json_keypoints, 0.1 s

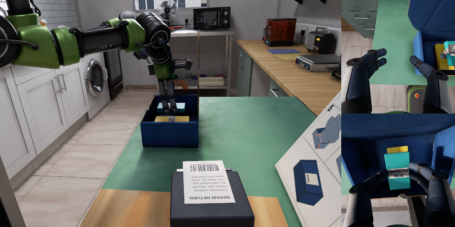R 525 184 84, 15 -1 -99, 0 -100 1, 44, tips 0 -30 144, 12 31 147, -12 31 146. L 487 376 141, 67 0 -74, -6 -100 -6, 50, tips 0 34 145, 12 -33 146, -12 -33 147. Base. Camera 609 -527 351, -11 92 -38, 99 10 -5
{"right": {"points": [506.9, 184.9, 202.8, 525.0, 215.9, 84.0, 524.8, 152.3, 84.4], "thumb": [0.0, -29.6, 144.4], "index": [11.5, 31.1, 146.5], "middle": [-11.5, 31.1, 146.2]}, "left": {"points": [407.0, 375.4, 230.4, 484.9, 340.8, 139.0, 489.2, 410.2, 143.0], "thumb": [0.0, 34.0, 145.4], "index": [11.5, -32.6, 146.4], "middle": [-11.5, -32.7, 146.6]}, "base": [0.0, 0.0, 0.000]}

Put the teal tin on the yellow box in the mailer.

{"right": {"points": [505.9, 183.0, 173.8, 524.8, 207.4, 55.3, 524.7, 158.5, 55.3], "thumb": [0.0, -7.1, 137.4], "index": [11.5, 10.2, 140.9], "middle": [-11.5, 10.7, 141.1]}, "left": {"points": [407.0, 375.3, 230.4, 484.9, 340.5, 139.0, 489.2, 410.4, 143.0], "thumb": [0.0, 34.5, 145.3], "index": [11.5, -33.0, 146.5], "middle": [-11.5, -33.0, 146.7]}, "base": [0.1, -0.1, 0.000]}
